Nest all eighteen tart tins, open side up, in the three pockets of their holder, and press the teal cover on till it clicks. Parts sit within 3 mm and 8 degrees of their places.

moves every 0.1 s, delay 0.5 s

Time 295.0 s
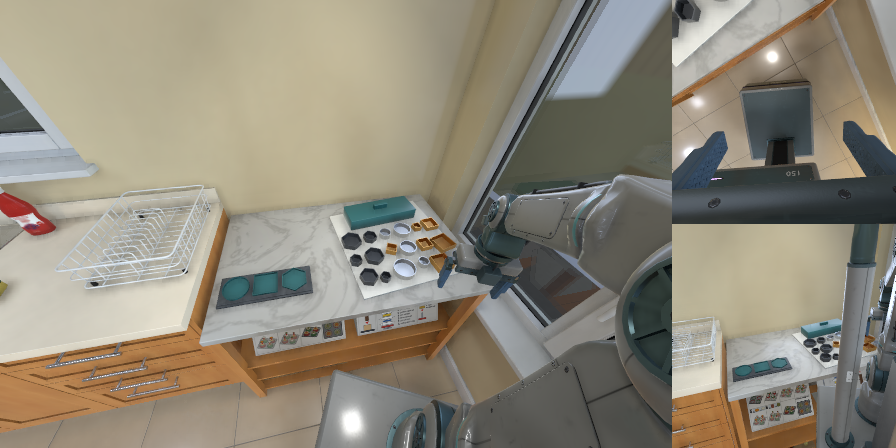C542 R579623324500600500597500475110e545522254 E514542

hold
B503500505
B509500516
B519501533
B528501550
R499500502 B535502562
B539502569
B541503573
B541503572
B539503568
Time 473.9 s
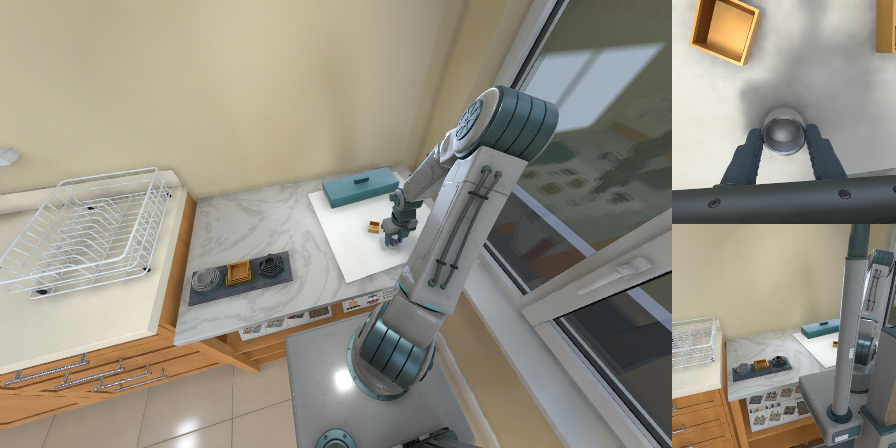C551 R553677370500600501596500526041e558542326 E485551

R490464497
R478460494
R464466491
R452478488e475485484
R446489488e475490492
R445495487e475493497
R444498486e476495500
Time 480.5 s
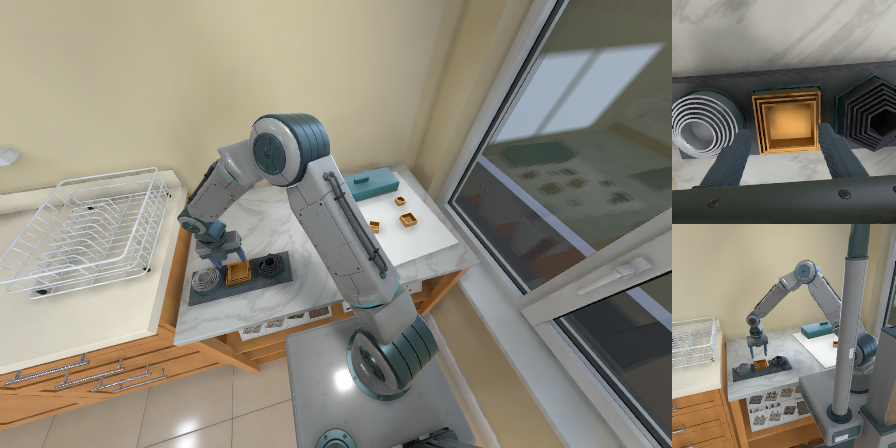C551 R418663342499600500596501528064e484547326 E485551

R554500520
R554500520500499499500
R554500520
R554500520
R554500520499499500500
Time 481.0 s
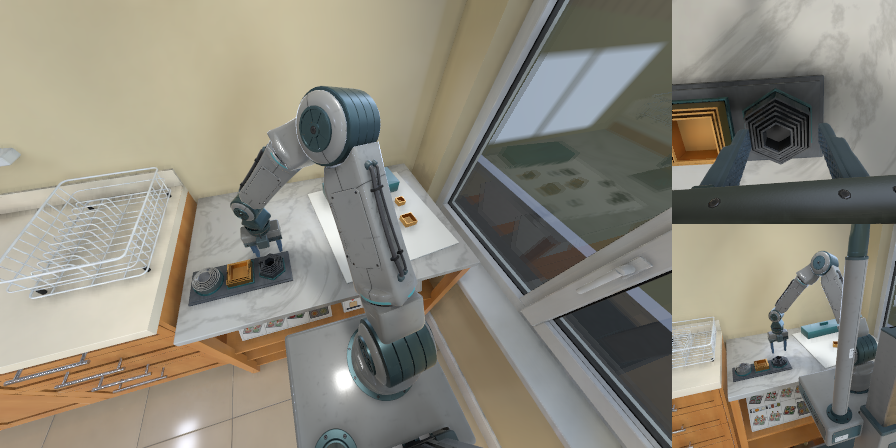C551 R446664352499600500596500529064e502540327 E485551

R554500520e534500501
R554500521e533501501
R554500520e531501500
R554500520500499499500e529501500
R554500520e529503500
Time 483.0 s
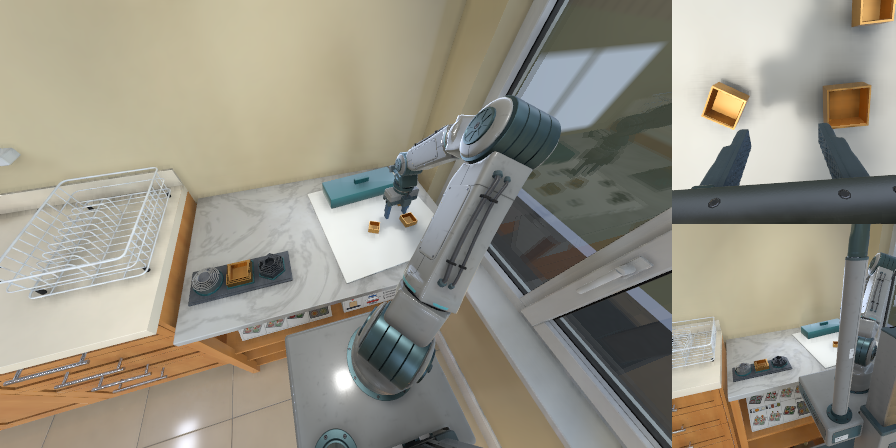C551 R559664395500600500594500534064e565547328 E485551

R500500500
hold
R500501500
R499506500
R499511500
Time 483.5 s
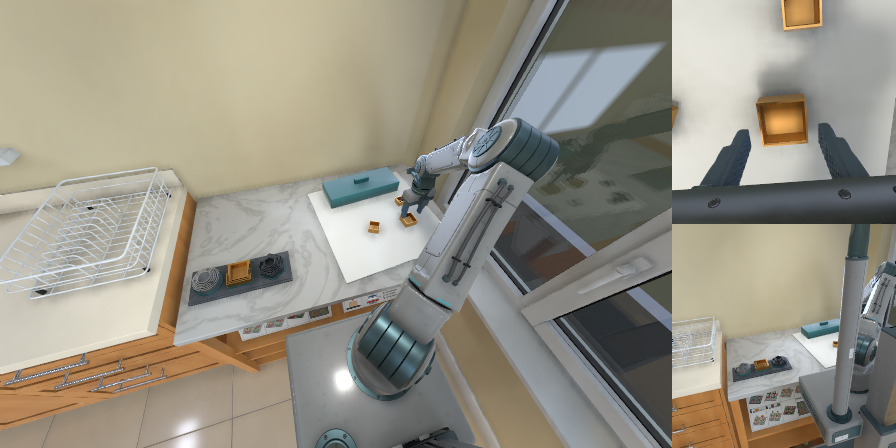C551 R575671401500600500594500535064e573556332 E485551

R499514500
R499513500
R499508500
R500503500
hold
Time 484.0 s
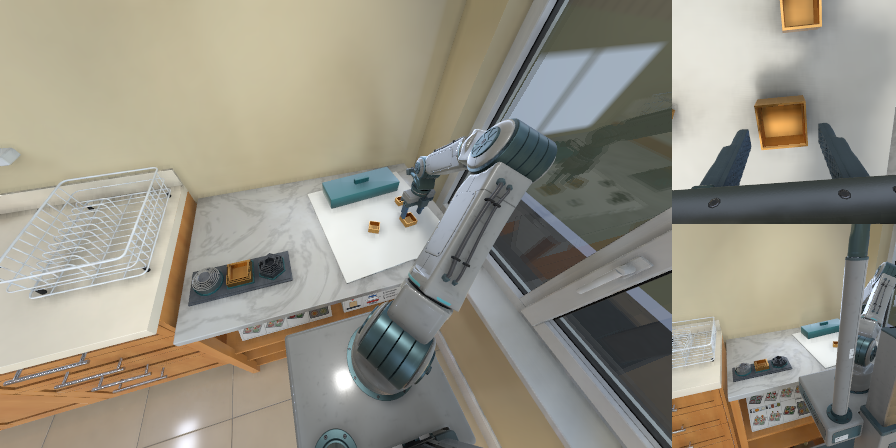C551 R575673401500600501594500535064e573557333 E485551

hold
R500500500500500500481
hold
hold
hold
hold
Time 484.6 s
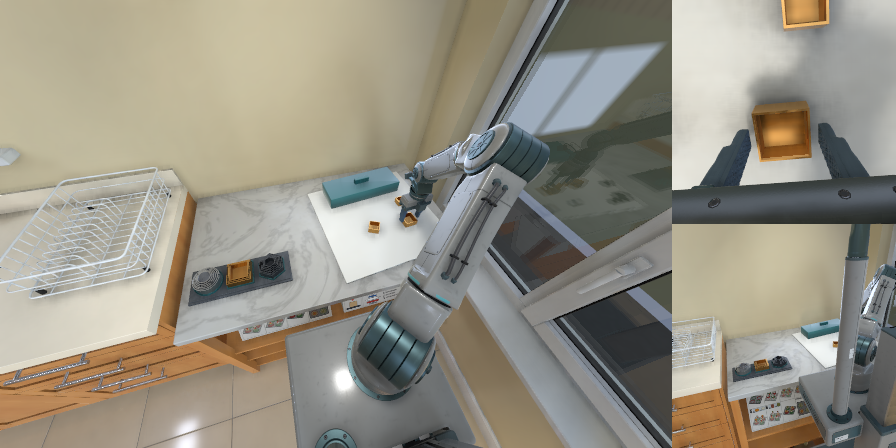C551 R575677401500600501594500535064e573559335 E485551

hold
R500488500
R498476499e499488490
R488464495e493479485
R476461490e485473483
R462468486e478472484
R452480481499501500500e475475488
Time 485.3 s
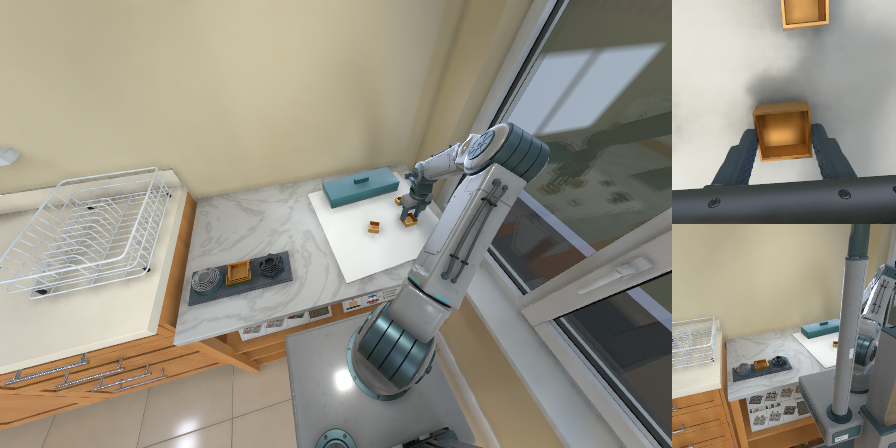C551 R575677401500600501594500535051e573559335 E485551

R447491479
R446496479
R446499479
R446499479500501500500
R446500479
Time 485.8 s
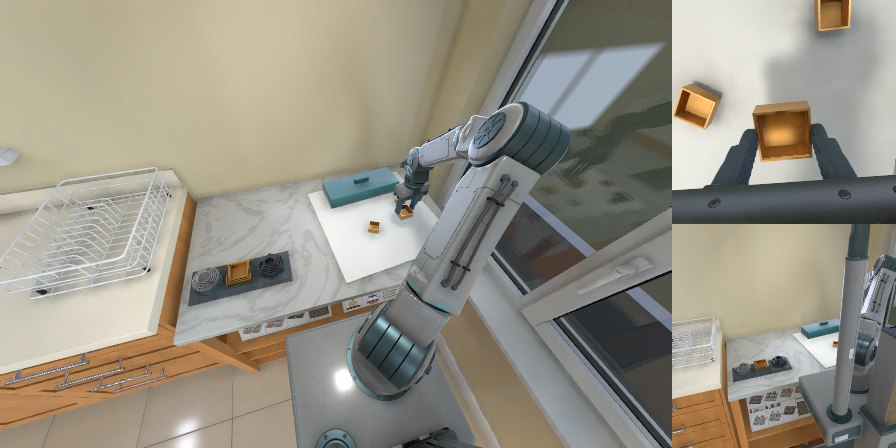C551 R563660396500600501594500535051e568548327 E485551

R446500478500501501500
R446500479500501501500e477493498
R446500479
R445500479500501500500
R445500479
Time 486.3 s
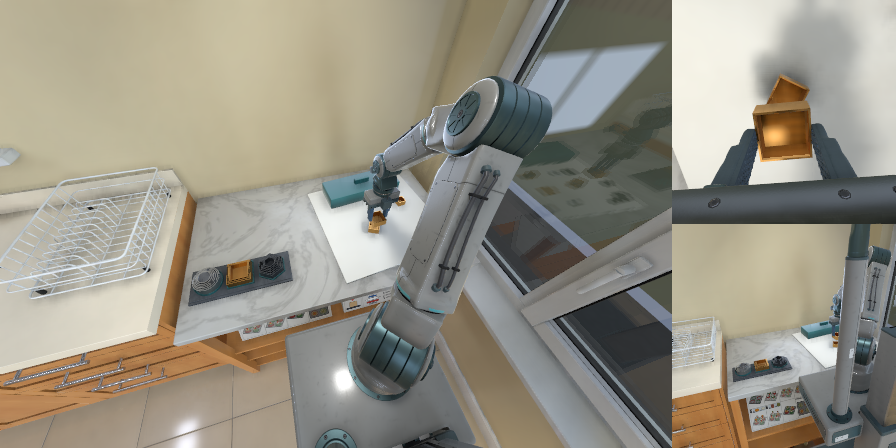C551 R535659385501600500594499533051e553539324 E485551

R446499479
R446500478500501501500
R446500479
R446500479e474502503
R446499479499501500500e474503504
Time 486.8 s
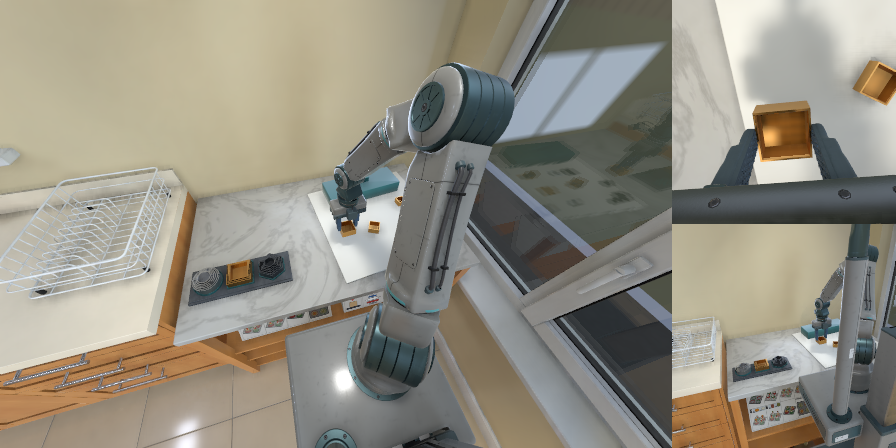C551 R506659374500600501595499531051e538535323 E485551

R446499479e472504503
R446500478500501501500e471505502
R446500478e470506502
R446499479500501501500e469507502
R446500479e468509502
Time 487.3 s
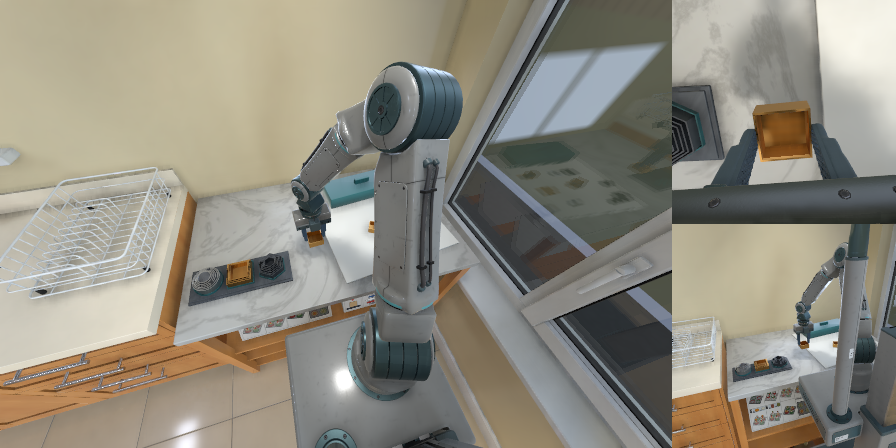C551 R478659363500600500595500530051e523534323 E485551

R446500479500501500500e467511501
R446500479e467512500
R447502479500501501500e466514500
R450505480e467516500
R460508484e471515500
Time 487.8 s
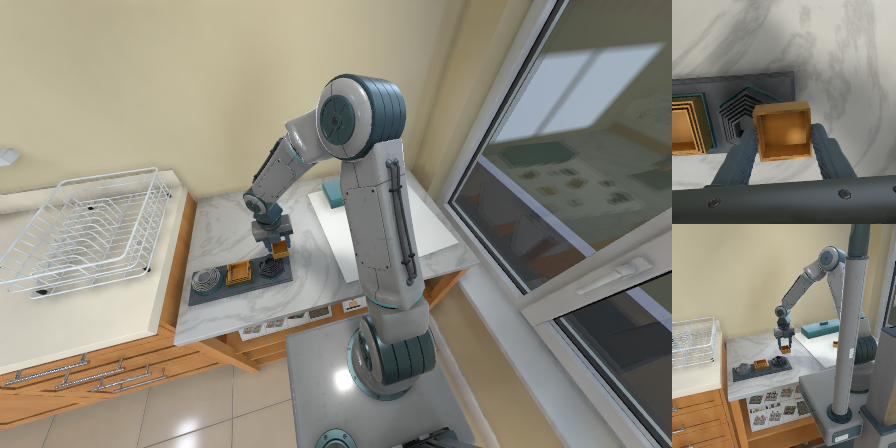C551 R450659352500600500596500528051e508537325 E485551

R473510489e478513501
R487507495e489507501
Re497503500
R500499500
hold
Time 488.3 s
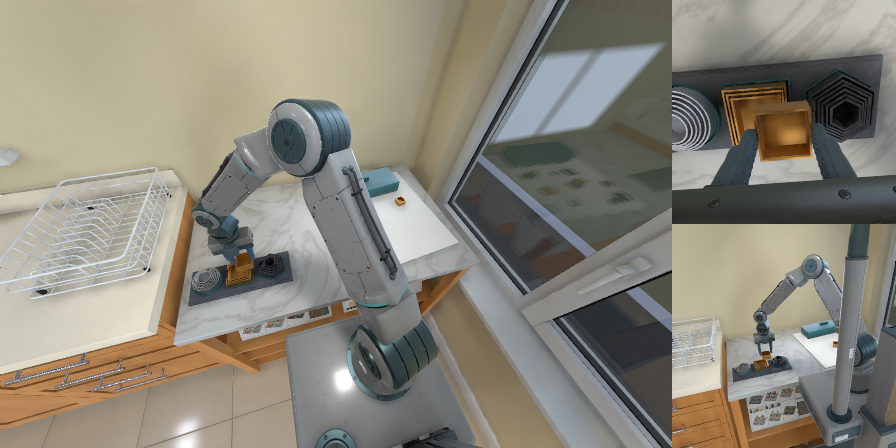C551 R422660341500600500596500527051e490544325 E485551

hold
hold
R500506500500501500500
R500512500500502500500
R500515500
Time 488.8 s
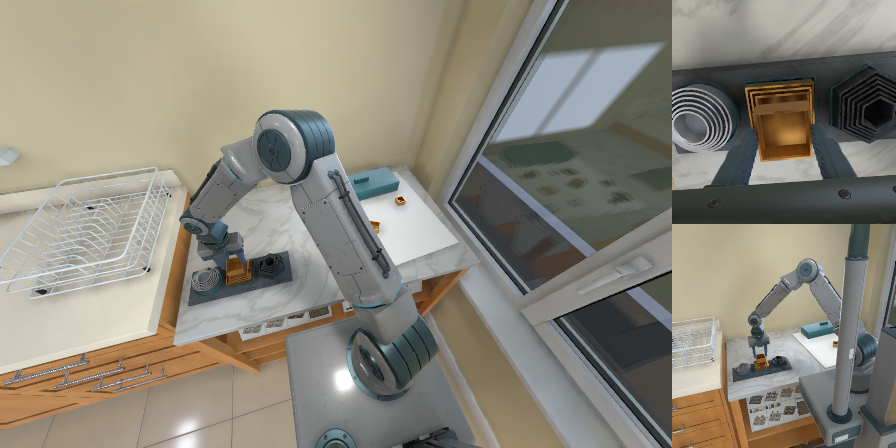C551 R417663339499600500596501527051e484547325 E485551

R500515500
R500515500
R500513500
R500508500
hold
hold
